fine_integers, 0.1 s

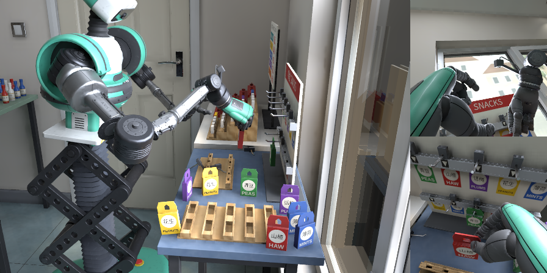R 514 18 189, 0 53 -85, 99 -10 -6, 0, tips 15 41 124, 16 54 125, 6 44 65, -10 42 57, -22 42 52. L 395 113 247, 74 -68 -4, -8 -4 -100, 43, tips 15 -7 124, 15 -86 126, 7 -44 75, -10 -40 66, -22 -39 59. Base. Camera 527 -1213 583, -11 94 -33, 99 11 0
51439,1799,18863,-19950,-17821,-5176,0,1462,4145,12387,1629,5447,12524,630,4438,6482,-985,4170,5723,-2195,4155,5205,39494,11274,24704,-8621,17595,-17577,4258,1504,-746,12441,1521,-8645,12578,667,-4364,7457,-992,-4032,6568,-2161,-3900,5910,0,0,0

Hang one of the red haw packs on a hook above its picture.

49986,7279,19678,-19777,-17709,-4996,0,1571,4779,12189,1761,4763,12293,626,4428,6445,-991,4188,5699,-2148,4117,5263,39179,11537,23201,-10723,15993,-19583,4231,1508,-828,12441,1524,-8659,12578,665,-4365,7466,-993,-4033,6582,-2123,-3899,5858,6,5,-1
